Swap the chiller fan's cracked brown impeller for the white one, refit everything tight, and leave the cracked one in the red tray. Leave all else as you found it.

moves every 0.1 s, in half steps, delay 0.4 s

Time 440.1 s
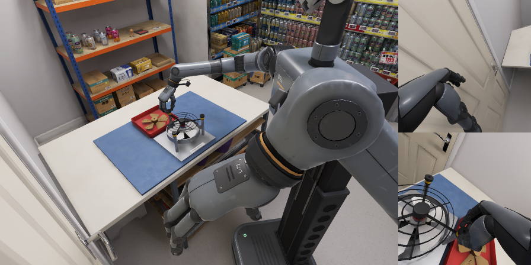C540 R449694532502600501416502446017t516531623i525563625m506565625r486542556e551628529 L502581296500600500599500512096t517513622i529394623m506393625r482393621e591594284

R496500501501606502500
R496500501503610500500
R497500503503612500500
R497500503503610500500
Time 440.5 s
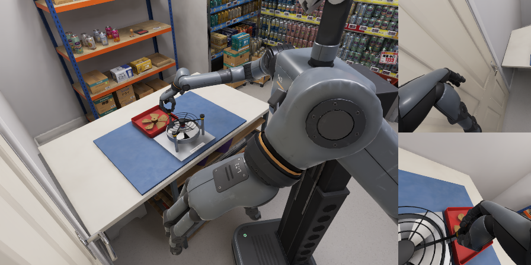C540 R448694532502600500401502514017t516530624i525563624m506564624r486542556e561640525 L502581297500600500599500512096t517513622i529394623m506393625r482393621e591594284

R497500503503610500500i500495499m500493497
R500500503503612500500e404498433
R500500503503602500500
R500500503503580500500
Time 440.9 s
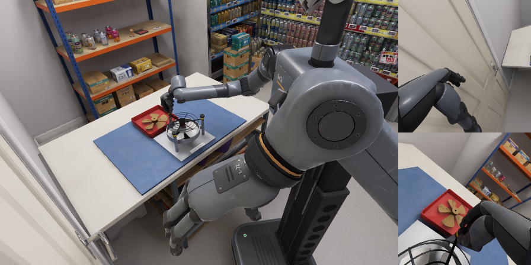C540 R448694532501600499441501581017t516530624i525562624m506564624r486542556e553652511 L502581296500600500599500512096t517513622i529394623m506393625r482393621e591594284

R500500500502554499500t501508498i500497499m500497498
R500500500502526499500t500501500i500499500m500499500
Rt500499500i500501500m500501500
Rt501498500i500502500m500501500
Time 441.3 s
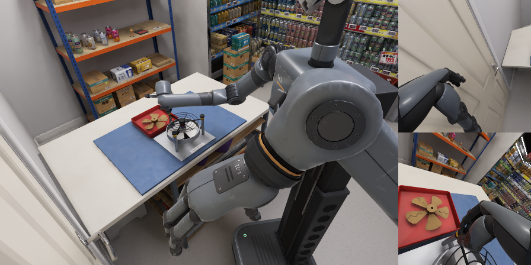C540 R448695532500600500516500599017t516530624i525562625m506564624r486542556e534652497 L501582296500600500599500512096t517513622i529394623m506393625r482393621e591594284

Rt501498500i500503500m500502500
Rt500498500i500503500m500502500
Rt500495500i501506500m500505500r500499503
Rt500496500m500503500r500499505
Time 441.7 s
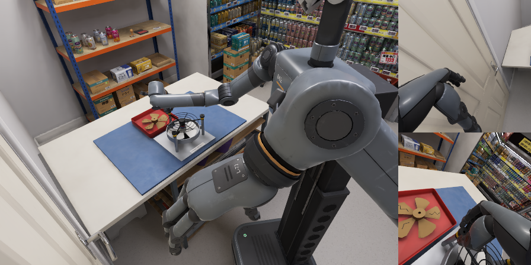C540 R448695532501600501540499592019t515529624i525563625m506565625r486542556e527649493 L501581297500600500599500512096t517513622i529394623m506393625r482393621e591594284

Rr500500506
Rt501499500i500501500r500499506
Rt501500500r500499505
hold
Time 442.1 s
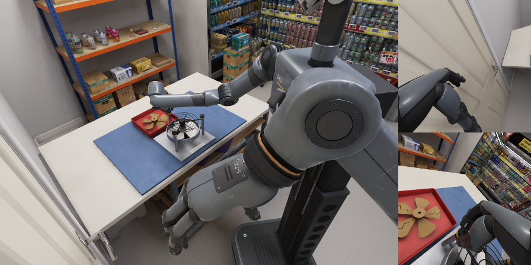C540 R448695532501600501540499592026t516526624i525567625m506568624r487542557e527649493 L501581297500600500599500512096t517513622i529394623m506393625r482393621e591594284

hold
R503500503500476500500r500500501
R503502503499448498500
R503502503499422498500
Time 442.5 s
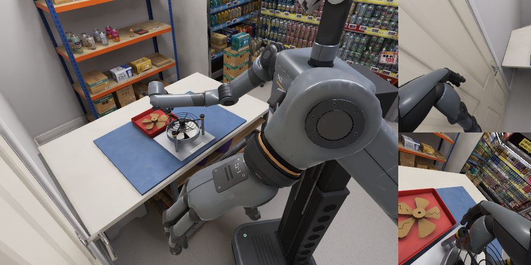C540 R449695532501600501539499592031t517523624i526571625m506570624r487541565e527649493 L501581297500600500599500512096t517513622i529394623m506393625r482393621e591594284

R501500502498402501500e589514565
R500500500498392501500
R499500498500390500500
R499498498498390501500e575474570
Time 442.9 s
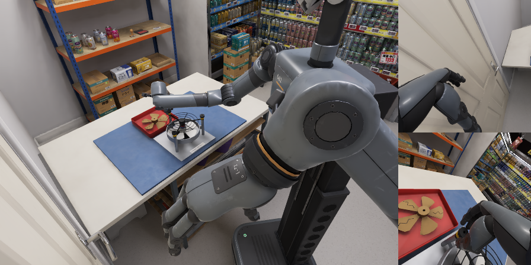C540 R449695532501600500522499598031t517523624i526571625m506570624r487540566e532652496 L501582296500600500599500512096t517513622i529394623m506393625r482393621e591594284

R497498497497392500500
R499498498497392500500
R499498498497394500500
R500498500497398503500
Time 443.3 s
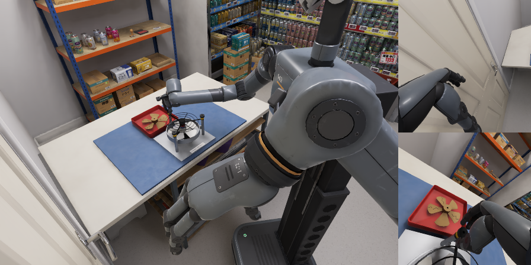C540 R448695533501600501448500586031t517523624i526571625m506570624r487540567e551653509 L502581297500600500599500512096t517513622i529394623m506393625r482393621e591594284

R500498500497404503500
R501498502497406500500
R498496501497406500500
R498496501497402500500
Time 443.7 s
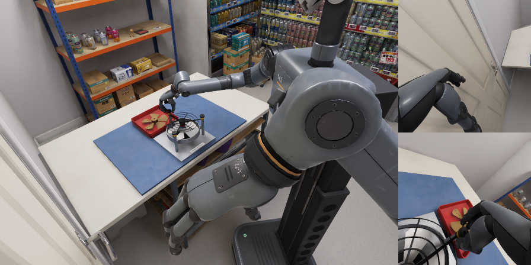C540 R448695532502600501402502521031t517523624i526571625m506570624r487540567e560642523 L501581297500600500599500512096t517513622i529394623m506393625r482393621e591594284

R498496501498398501500
R500496497497404500500t500506500i499494500m500495500
R500496497497420500500
R500496497497446500500t500506500i499494500m500495500
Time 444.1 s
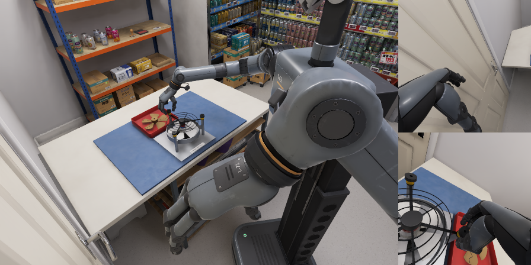C540 R448695532502600501412502452031t517523624i526571625m506570624r487540567e553632528 L502581297499600500599500512096t517513622i529394623m506393625r482393621e591594284

R502496499499474498500t500500499i499494500m500495500
Rt500499500i499494500m500495500
Ri499493500m500498500
R500498500500512500500t500508499i500497499m500498499
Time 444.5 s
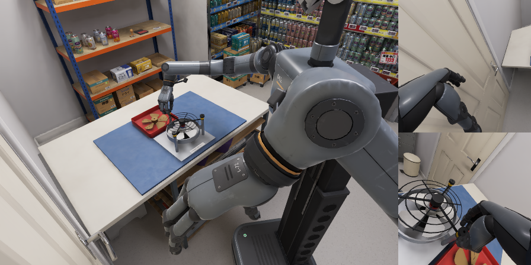C540 R449696532500600501463501407023t517527624i525566625m506567625r487540567e532628521 L501581297500600500599500512096t517513622i529394623m506393625r482393621e591594284

R498500501500534500500t501516496i500495497m500496497r500500497
R498500501502560499500t502519495i500494497m500494497
R498500501502586499500t502514496i500494498m500495498r500500497
R498500501500602500500t501514496i499493498r500500497
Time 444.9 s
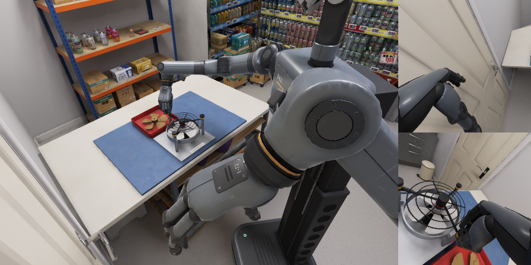C540 R449695531501600500474500404020t517525624i525561626m506563625r487540567e527626518 L501581296500600500599500512096t517513622i529394623m506393625r482393621e591594284

R499500498498602501500t501515495i499491497m500493497r500500497e592516526
R496500498500598503500t502517495i499490497m500492497r500500497e574548494
R494498500501596502500r500500497e553566470
R496496501501600502500t503518495
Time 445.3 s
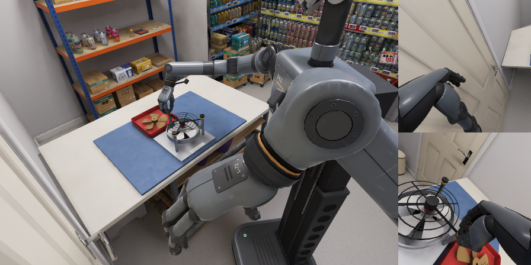C540 R448695532502600501436502423017t517529624i525562625m506563624r487541564e543630525 L501581297500600500599500512096t517513622i529394623m506393625r482393621e591594284

R496496501501604502500r500501498
R497496503501608502500
R497496503503610500500
R497496503503610500500r500501498
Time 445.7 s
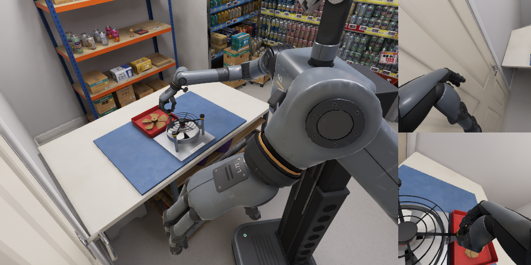C540 R448695532502600500401502487017t516529623i525561625m506563624r487541560e559639525 L501581297500600500599500512096t517513622i529394623m506393625r482393621e591594284

R498496504503610500500
R498496504502612499500
R500498503503612497500
R501496502503606497500
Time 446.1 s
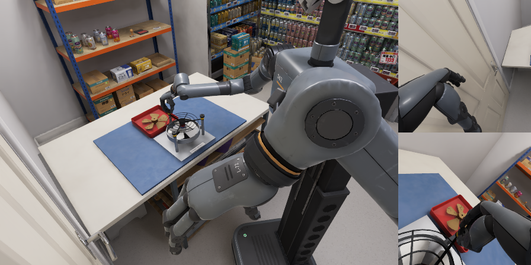C540 R448695533501600499421501561017t517528624i525561625m506562624r487542558e558651513 L501581297500600500599500512096t517513622i529394623m506393625r482393621e591594284

R501496502502590499500
R501496502502568499500t502515496i500494498m500495498
R503496500500538497500t501505499i500498499m500498499
Rt501500500i500501500m500501500
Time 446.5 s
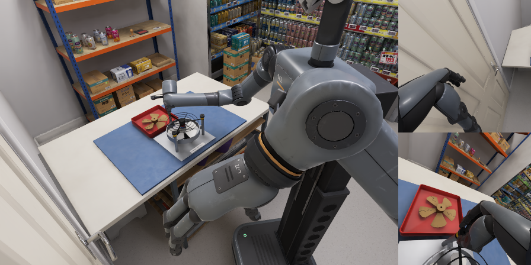C540 R448695532500600499490501599016t516528624i525560625m506562624r486542556e541655498 L501581296500600500599500512096t517513622i529394623m506393625r482393621e591594284

Rt501499500i500501500m500501500
Rt501499500i500502500m500502500
Rt500498500i500503500m500502500
Rt500496500i501507500m500506500r500499502
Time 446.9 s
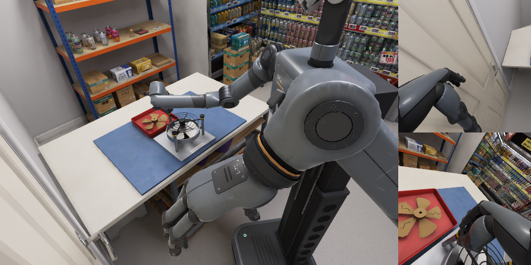C540 R449696532500600500539500592017t516528624i525560625m506563624r486542556e527651490 L501582296500600500599500512096t517513622i529394623m506393625r482393621e591594284

Rt500496499i501508500r500499505
Rt500498499m500504500r500499505
Rt500501500r500499506
Rr500499505
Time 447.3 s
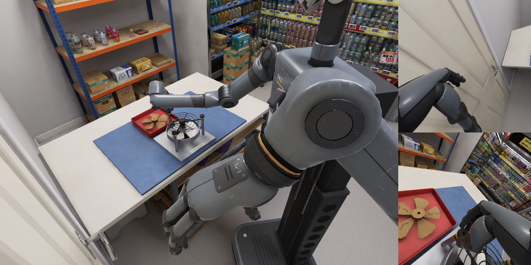C540 R449695532500600500540500592023t516525624i525563625m506565624r486542556e527650490 L501581297500600500599500512096t517513622i529394623m506393625r482393621e591594284

Rr500499504
Rr500500503
hold
hold
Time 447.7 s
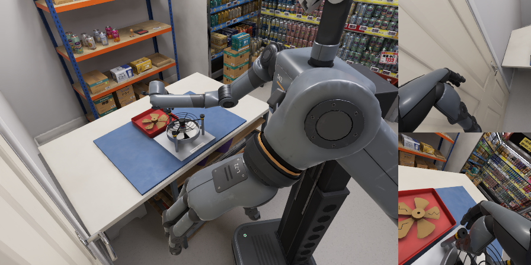C540 R449695532501600500540500592032t516522623i526570625m506570624r487541562e527650490 L501581297500600500599500512096t517513622i529394623m506393625r482393621e591594284

R499502498500476500500e524510519
R499502498500448500500
R500500500500420500500
R500500500500402500500
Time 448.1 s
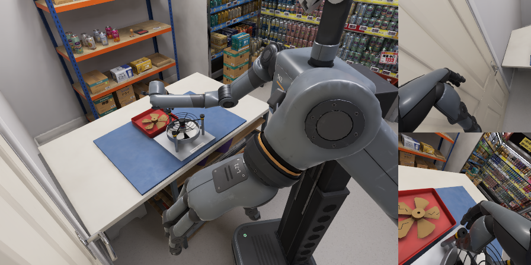C540 R449695532501600500540500592031t516523624i526571625m506570624r487540567e527650490 L501581297500600500599500512096t517513622i529394623m506393625r482393621e591594284

R503500500500394500500
R502498499500392500500e586494571
R499498498499390498500
R497500497497390500500
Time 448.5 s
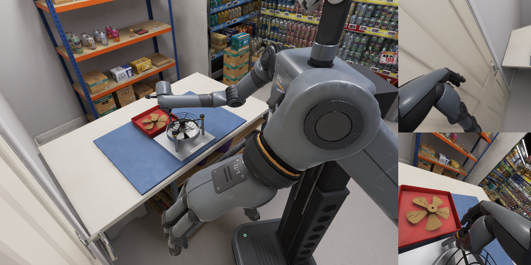C540 R448695532501600500496500600031t516523624i526571625m506570624r487540567e536654496 L501582296500600500599500512096t517513622i529394623m506393625r482393621e591594284

R499498498498390501500
R500498500498392501500
R500498500497396500500
R500498500497400500500
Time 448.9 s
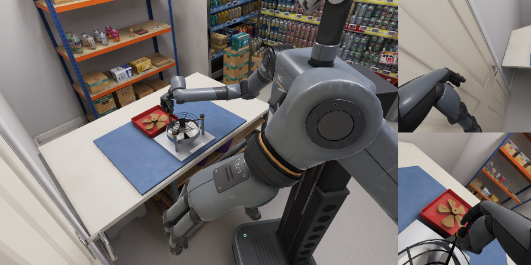C540 R448695532502600501425501566031t516523624i526571625m506570624r487540567e554653510 L501581297500600500599500512096t517513622i529394623m506393625r482393621e591594284

R498498501497402500500
R500498503497402500500
R498496501497398500500
R500498500497396500500t500502500i500499500
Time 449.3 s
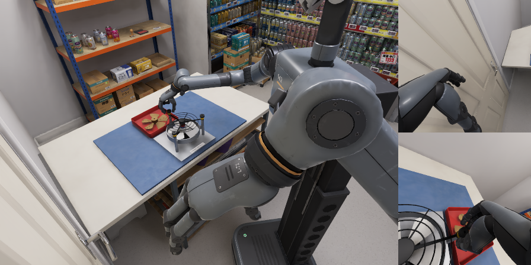C540 R448695532502600501400502493031t516523624i526571625m506570624r487540567e560642523 L502581297499600500599500512096t517513622i529394623m506393625r482393621e591594284

R500496500496404501500t500506500i500495500m500495500
R502496499497424500500
R502496499500452500500t500505500i500495500m500495500
R500496497500480500500t500500499i500495500m500495500
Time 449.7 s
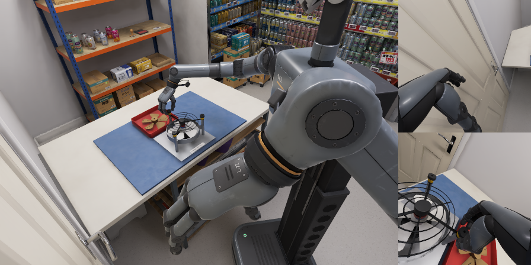C540 R448696532501600502432502427031t516523624i526571625m506570624r487540567e547633525 L501581297499600500599500512096t517513622i529394623m506393625r482393621e591594284

Rt500499499i500495500m500495500
Ri499495500m500495500
R500498500499516498500t500501500i499494500m500500499
R500500500499540498500t500504499i500498499m500498499
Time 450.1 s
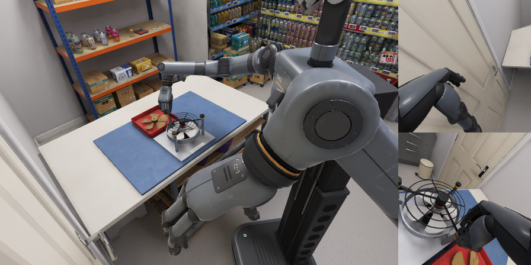C540 R449696531500600501473501404021t517527624i525565625m506565624r487540567e528628518 L501582297500600500599500512096t517513622i529394623m506393625r482393621e591594284

R500500503502568499500t501512498i500496498m500495498r500500498
R500500503502592499500t502519495i500494497m500492497r500500497
R500500503500600500500i499493497
R499500498500600503500t502517495i499491497m500491496r500500497e590532514
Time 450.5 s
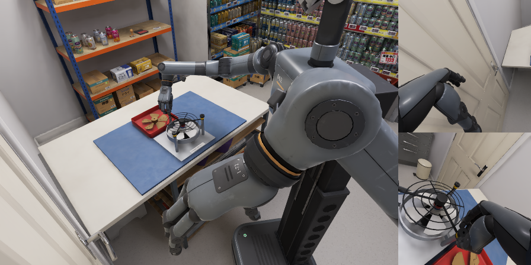C540 R448695531501600500466500406020t517524624i525560625m506562624r487540567e529628518 L501582296500600500599500512096t517513622i529394623m506393625r482393621e591594284

R497498500501600502500r500500497e571544493
R496498498500600503500r500500497
R497498500501600502500r500500497
R497496500501604502500e506562447
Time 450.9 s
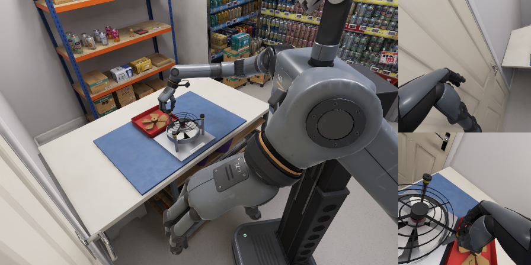C540 R448695532502600501415502447017t516528623i525561624m506561624r487540564e549633526 L502581297500600500599500512096t517513622i529394623m506393625r482393621e591594284

R497496503501608502500t503517495r500501497
R498496501503610500500
R498496501503610500500
R498496501503610500500t503517495r500501499
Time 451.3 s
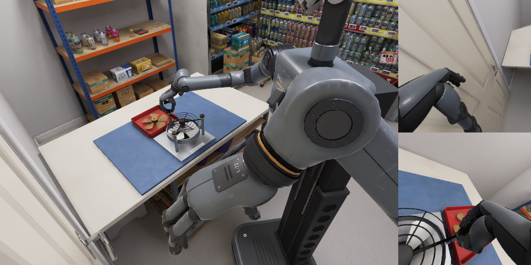C540 R448695533501600500402501519017t516528623i525560624m506561624r487540560e560643522 L501581297500600500599500512096t517513622i529394623m506393625r482393621e591594284

R498496501502610499500
R498496501502610499500e404490435
R500496500503604497500
R500496500503586497500
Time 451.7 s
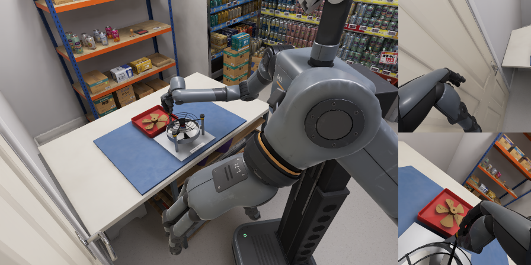C540 R448695533500600499438501579017t516527623i525560624m506561624r487541558e553654508 L501581297500600500599500512096t517513622i529394623m506393625r482393621e591594284

R500496500502562499500t502512497i500495498m500494498
R499496498502532499500t501503500i500499500m500499500
Rt500499500i500501500m500501500
Rt501499500i500501500
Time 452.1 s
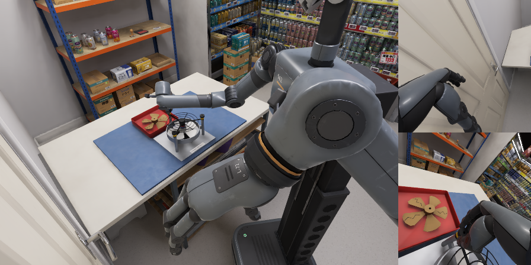C540 R449696532500600500520500598017t516527623i525560624m506561624r487542557e535654494 L501581296500600500599500512096t517513622i529394623m506393625r482393621e591594284

Rt501498500i500502500m500501500
Rt501498500i500503500m500502500
Rt500495500i501508500m500507499r500499502
R502500499t500497500m500508499r500499505
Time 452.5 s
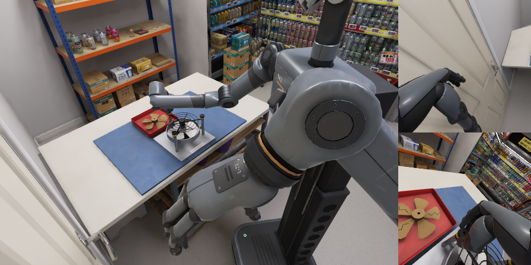C540 R449696532500600501540499592020t515525624i525561625m506563625r487542557e527650490 L501581297500600500599500512096t517513622i529394623m506393625r482393621e591594284

Rt501500500m500505500r500499505
Ri500502500r500499506
Rr500499505
hold
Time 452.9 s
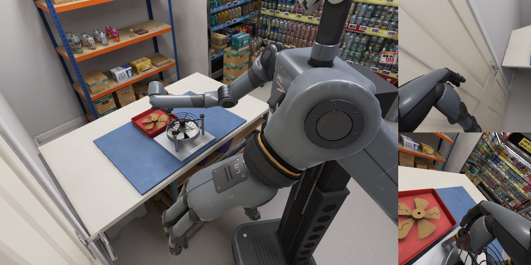C540 R449695532501600501540499592028t516522623i525567625m506567624r487542558e526650490 L501581296500600500599500512096t517513622i529394623m506393625r482393621e591594284

hold
R500500500500476500500r500500501
R500500500499446498500
R501500502499420498500e576528548
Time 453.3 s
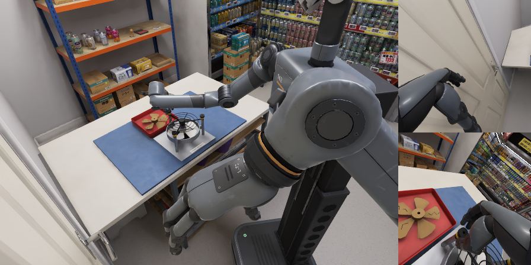C540 R449695532501600501540499592031t517523623i526570625m506571624r487540565e526650490 L501581297500600500599500512096t517513622i529394623m506393625r482393621e591594284

R501500502498402501500
R502500499498394501500
R499498498500392500500e586494568
R499498498500392500500
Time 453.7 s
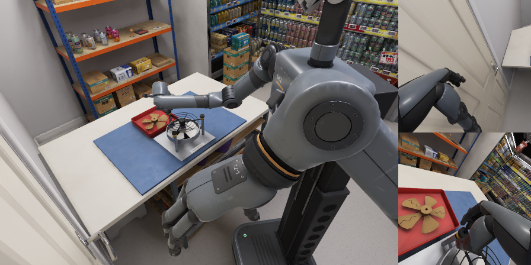C540 R448695532501600500514500599031t517523623i526570625m506571624r487540567e532653492 L501582296500600500599500512096t517513622i529394623m506393625r482393621e591594284

R499500498497390500500
R499500498497390500500
R499498498498392501500
R500498500498396501500
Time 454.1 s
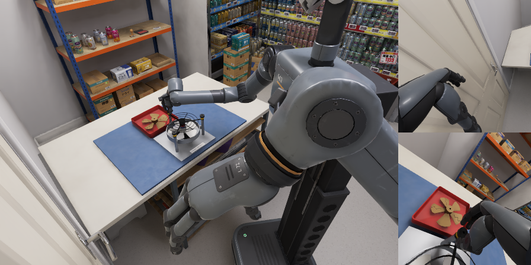C540 R448695533501600501440500580031t517523623i526570625m506571624r487540567e550655505 L502581297500600500599500512096t517513622i529394623m506393625r482393621e591594284

R501498502497400500500
R500498500497402500500
R498498501497402500500
R498496501497400500500
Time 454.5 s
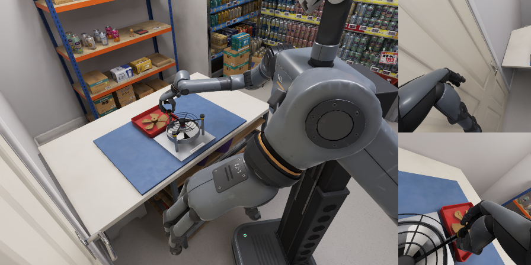C540 R448695532502600501401501511031t517523623i526570625m506571624r487540567e560646519 L501581297500600500599500512096t517513622i529394623m506393625r482393621e591594284

R500496500497396500500
R502496499497406500500t500505500i500495500m500495500
R502496499497424500500
R502496499499452498500i500495500m500495500
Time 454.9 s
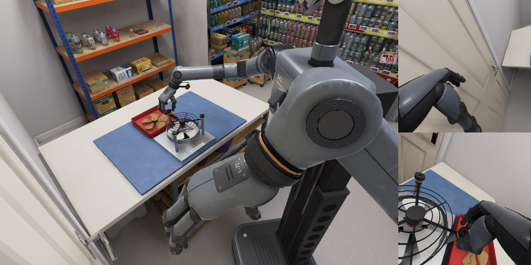C540 R448696532501600502419502442031t517523623i526570625m506571624r487540567e552635526 L502581297499600500599500512096t517513622i529394623m506393625r482393621e591594284

R502496499499480498500t500499500i500495500m500495500
R502498499i500495500m500495500
Ri500495500m500495500
R500500500500516500500i500495500m500497500
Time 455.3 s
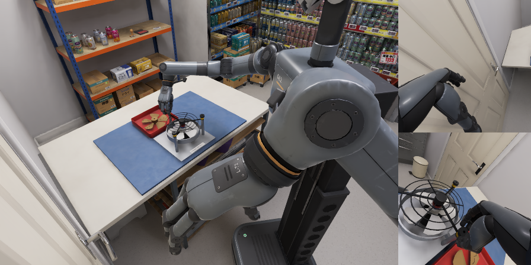C540 R448696531500600501469501405023t517526624i525566625m506566625r487540567e531629519 L501581297500600500599500512096t517513622i529394623m506393625r482393621e591594284

R498500501500540500500t500506499i500498499m500498499
R500500503502568499500t501513497i500496498m500496497r500500497
R500500503502590499500t502520495i499493497m500493496
R498500501500600500500i499492497m500492496r500500497
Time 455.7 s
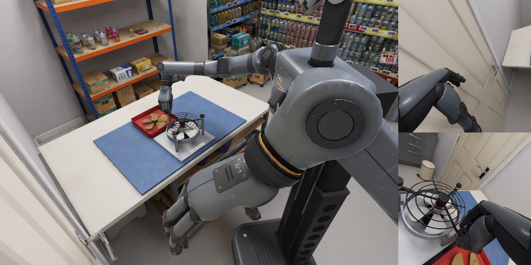C540 R449695531501600500473500404020t517525624i525561625m506562625r487540567e527627517 L501581297500600500599500512096t517513622i529394623m506393625r482393621e591594284

R499500498498602501500i499491497r500500497e588534513
R497498500500600503500t502516496r500500497e571546491
R497498500501598502500r500500497
R497498500501600502500r500500497
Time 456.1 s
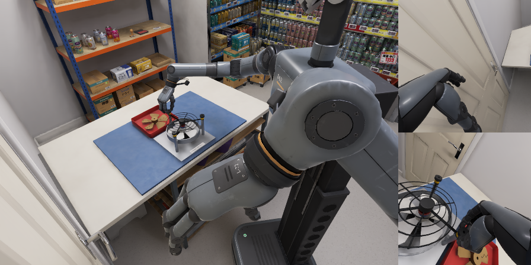C540 R448695532502600501426502432017t517528623i525561625m506562624r487540564e543633524 L501581297500600500599500512096t517513622i529394623m506393625r482393621e591594284

R496498501501604502500e506564447
R496498501501608502500t503516495r500501498
R497496503503610500500
R497498503503610500500
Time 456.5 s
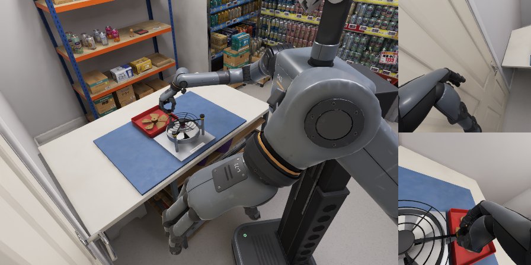C540 R448695533502600500400502500017t516528623i525561624m506561624r487540560e559641523 L501581297500600500599500512096t517513622i529394623m506393625r482393621e591594284

R498498501503610500500m500492497r500501499
R498496501503610500500
R500496503503610497500e404490435
R500496500503604497500t503518495r500501499
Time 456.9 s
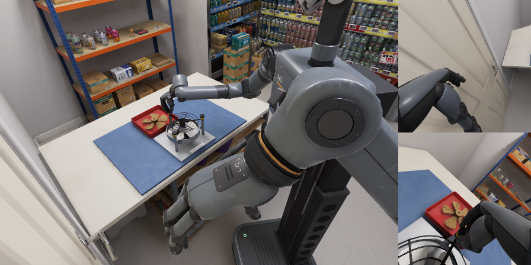C540 R448695533501600499430501572017t516527623i525560624m506561624r487541558e556653511 L501581297500600500599500512096t517513622i529394623m506393625r482393621e591594284

R500498500502586499500
R500496500502562499500t502512497i500495498m500495498
R500496500502532499500t501503500i500499500m500499500r500499500
Rt501499500i500501500m500501500r500499501
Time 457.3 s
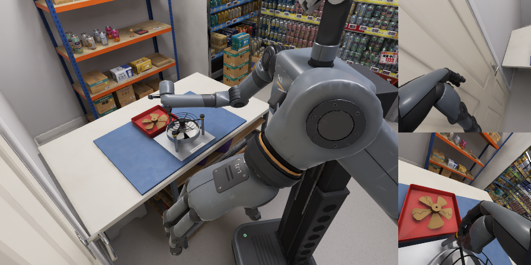C540 R449696533500600499494501600017t516527623i525560624m506561624r487542557e540656497 L501581296500600500599500512096t517513622i529394623m506393625r482393621e591594284

Rt501498500i500501500
Rt501498500i500502500m500502500
Rt500498500i500503500m500502500
R500500497t500496500i501508500m500507500r500499502
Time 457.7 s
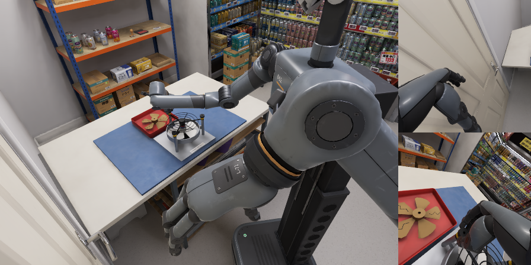C540 R449696532500600501540499592019t515526624i525560624m506562625r487542557e527651490 L501582296500600500599500512096t517513622i529394623m506393625r482393621e591594284

Rt500497500r500499505
Rt501500500m500505500r500499505
Rt501502500i500502500r500500506
Ri500501500r500500504
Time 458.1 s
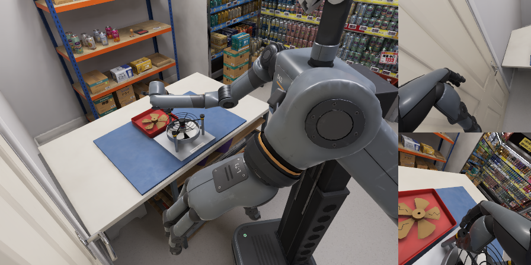C540 R449695532500600501539499592024t516523624i525563624m506564625r487542558e527651490 L501581297500600500599500512096t517513622i529394623m506393625r482393621e591594284

R500500500500502500500r500500503
hold
hold
R500500500500474500500
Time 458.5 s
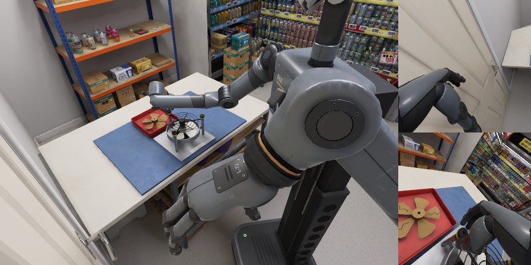C540 R449695532501600501539499592031t517523624i526569624m506570625r487541564e527651490 L501581297500600500599500512096t517513622i529394623m506393625r482393621e591594284

R500502500499446498500
R503502500499420498500e575526546
R500500500500402500500
R500500500500394500500
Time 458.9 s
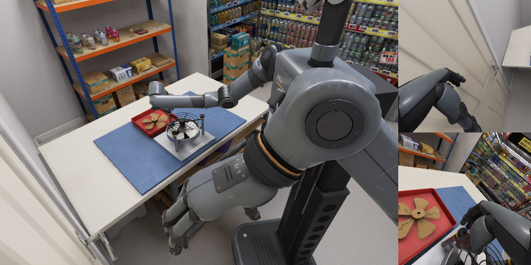C540 R449695532500600501538499592030t517523624i526570624m506570625r487540566e526651489 L501581296500600500599500512096t517513622i529394623m506393625r482393621e591594284

R499500498497392500500e586496568
R497498497497390500500
R499498496498390501500
R499498498498392501500
